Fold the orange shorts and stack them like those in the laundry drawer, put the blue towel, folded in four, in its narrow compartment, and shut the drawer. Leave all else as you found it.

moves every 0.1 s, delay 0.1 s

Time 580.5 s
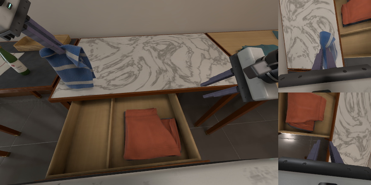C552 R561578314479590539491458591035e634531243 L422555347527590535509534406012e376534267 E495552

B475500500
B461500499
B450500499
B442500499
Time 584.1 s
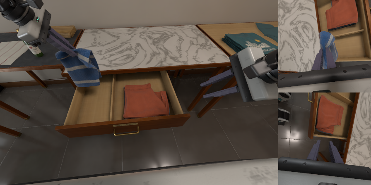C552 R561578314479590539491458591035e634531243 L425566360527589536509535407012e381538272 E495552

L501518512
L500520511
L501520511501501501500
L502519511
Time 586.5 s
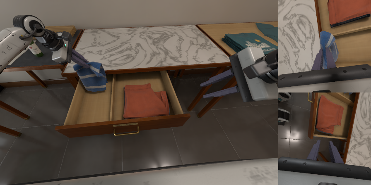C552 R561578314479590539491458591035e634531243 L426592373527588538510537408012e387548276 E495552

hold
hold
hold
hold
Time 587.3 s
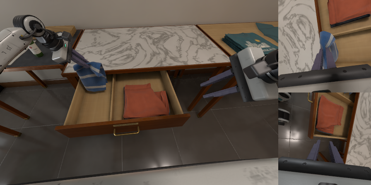C552 R561578314479590539491458591035e634531243 L426593373527588538510537408012e387548276 E495552

hold
hold
hold
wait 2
L503505500501501500500
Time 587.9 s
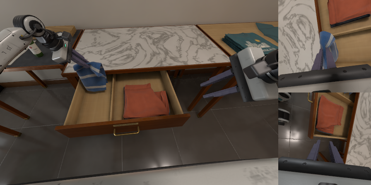C552 R561578314479590539491458591035e634531243 L426593373527588538510537408012e387548276 E495552

L505511499
L506514499
L506512498
L504512494
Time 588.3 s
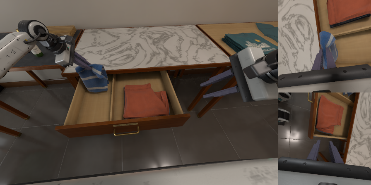C552 R561578314479590539491458591035e634531243 L427596372527588539509538408012e387550276 E495552

L501512491
L500512489
L500512488
L500512488
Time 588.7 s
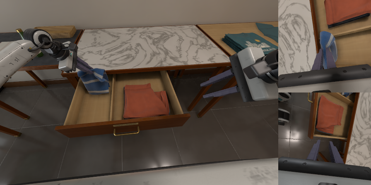C552 R561577314479590539491458591035e634531243 L429602369527588539509538408012e385553273 E495552

L500513488
L500516485
L500519482
L500520480
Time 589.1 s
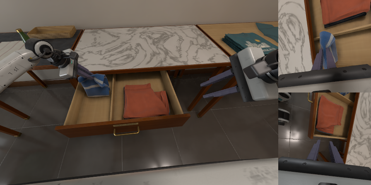C552 R561578314479590539491458591035e634531243 L429608363527588539509538408012e381555268 E495552

L500521480
L500521480
L500521480
L500521480
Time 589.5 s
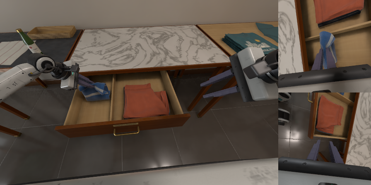C552 R561578314479590539491458591035e634531243 L429617355527588539509538408012e377559261 E495552

L500521480
L500519481
L500518482
L500517483
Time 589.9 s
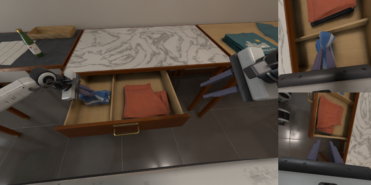C552 R561578314479590539491458591035e634531243 L428626346527588539509538408012e374561254 E495552

L499517483
L500517482
L500517482
L500517483
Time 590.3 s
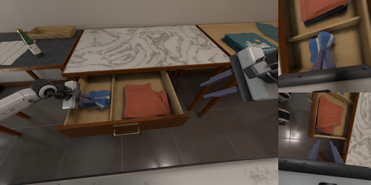C552 R561578314479590539491458591035e634531243 L428633338527588539509538408012e372562248 E495552

L500516484
L499510490
hold
hold
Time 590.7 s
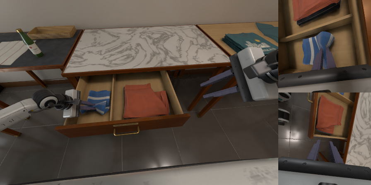C552 R561577314479590539491458591035e634531243 L428640332527588539509538408012e371562244 E495552

hold
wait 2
L501500501
hold
hold
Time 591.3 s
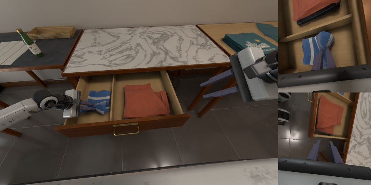C552 R561578314479590539491458591035e634531243 L428640332527588539509538408012e371562244 E495552

hold
L499504497497500500500
L499507493495500499500
L500508491493500499500
L500508491493500500500
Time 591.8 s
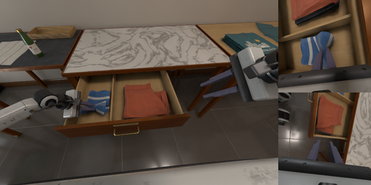C552 R561578314479590539491458591035e634531243 L428641331528589535510534407012e371563245 E495552

L500508491493501500500
L499508491493500499500
L499508492494500499500
L500507493495500499500
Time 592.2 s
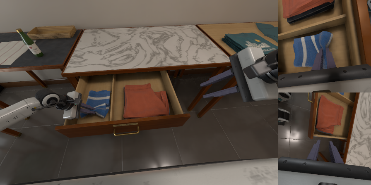C552 R561578314479590539491458591035e634531243 L428645327528592526510524403012e372564247 E495552

L500504495496500500500
hold
L500500500
hold
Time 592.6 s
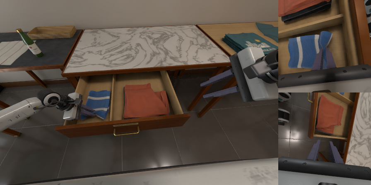C552 R561578314479590539491458591035e634531243 L428647325529593521510519402012e373564247 E495552

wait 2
L500500500499499499510
L500500499498499499520
L500500498497499500500
L500499497497500500500
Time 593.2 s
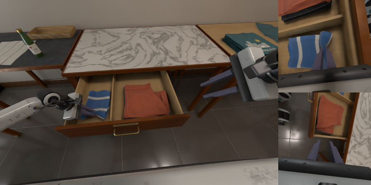C552 R561577314479590539491458591035e634531243 L428647325529593521511518402012e373564248 E495552

L500498495497500499500
L501498493497500499500
L501497492496500500500
L501496492496500500500
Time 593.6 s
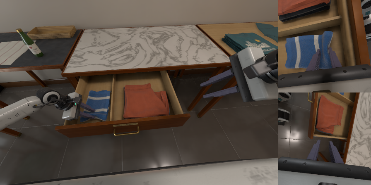C552 R561577314479590539491458591035e634531243 L428646323530594517511514402032e373564248 E495552

L500489494
L499481497499500500503
L498476498
L499475497
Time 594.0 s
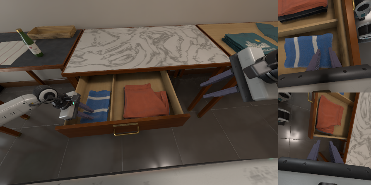C552 R561577314479590539491458590035e634531243 L428641320530595513511510401032e372562248 E495552

L501469495
L503462494500500500497
L504459493
L505458493500500500495
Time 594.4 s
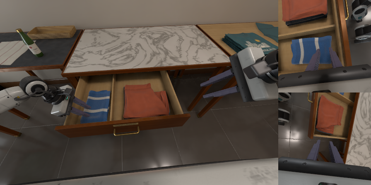C552 R561578314479590539491458591035e634531243 L428628318530595513511510401035e369556246 E495552

L505458493
L504461493
L503476495
hold
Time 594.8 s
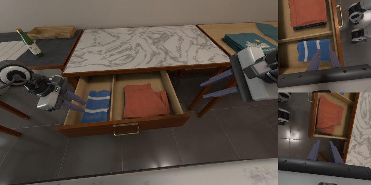C552 R561578314479590539491458591035e634531243 L430610315529595514511511401030e367551245 E495552

hold
hold
hold
hold
L509504484499501499493
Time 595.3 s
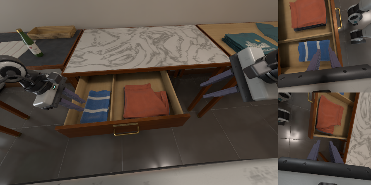C552 R561577314479590539491458591035e634531243 L430608315530595513511510401030e367550245 E495552

L518507468498501499486
L521508461498501500500
L521509463498500500479
L520515469
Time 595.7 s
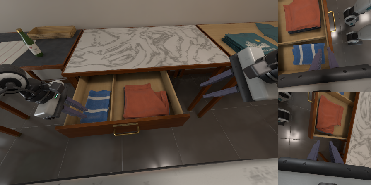C552 R561577314479590539491458591035e634531243 L436610304530595511510508401016e365550241 E495552

L518520474500500500492
L517522477
L516523480501501500500
L512528488503501500500
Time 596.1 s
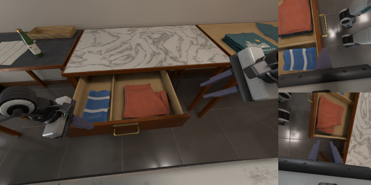C552 R561577314479590539491458591035e634531243 L445618292530595511510508401000e365552238 E495552

L508532496505500500500e502509497
L506534500506500500500
L505532502506500500500
L502524505506500501500
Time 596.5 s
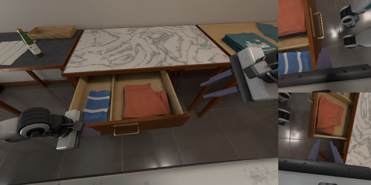C552 R561577314479590539491458591035e634531243 L449631289530594517510515402000e366557237 E495552

L500516509506500501500
L499512511506500500500
L498510510505500500500
L499506505503500501500
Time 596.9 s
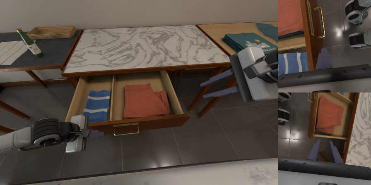C552 R561577314479590539491458591035e634531243 L449640292529592525509523403000e367561236 E495552

hold
hold
hold
L499500505501500500500
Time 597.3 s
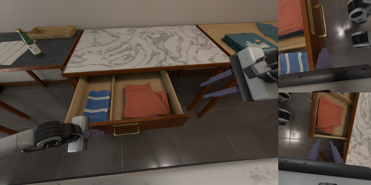C552 R561577314479590539491458590035e634531243 L449641293528592527509526404000e368562236 E495552

L499500509502499500500
L499499511502499500500
L499500512503500500500
L498500519504500500500
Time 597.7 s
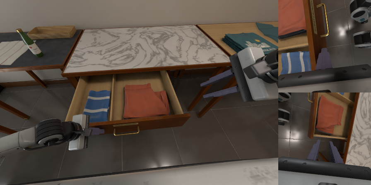C552 R561577314479590539491458590035e634531244 L449641296528591529510527404000e368562237 E495552

L497500528506500501500
L496500533506500501500
L496500533506500501500
L496500532507499500500
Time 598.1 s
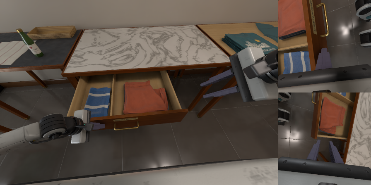C552 R561577314479590539491458590035e634531244 L448641304528590533509532406000e369564239 E495552

L496500531507499500500
L496500531507500501500
L496499532507500501500
L496499532507500501500
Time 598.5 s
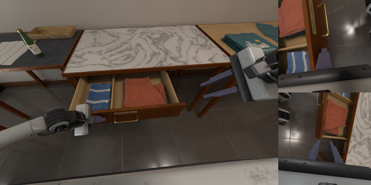C552 R561577314479590539491458590035e634531244 L447642314527588540510538408000e371566242 E495552

L496499532506500501500
L496499531506500501500
L496499532507500501500
L496499531507500500500
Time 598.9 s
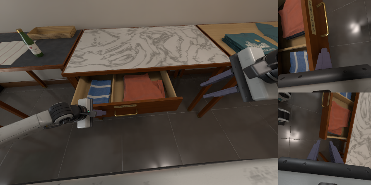C552 R561577314479590539491458590035e634531244 L446642325527585545509544411000e373568245 E495552

L496499531507500500500e505501510
L496499531507499501500
L496498531506499501500
L496498530506500501500
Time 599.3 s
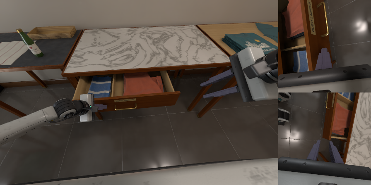C552 R561577314479590539491458590035e634531244 L445642335526582551509550414000e375569249 E495552

L496498531506500501500
L496498531506500501500
L496498530506500500500
L496498530506500500500
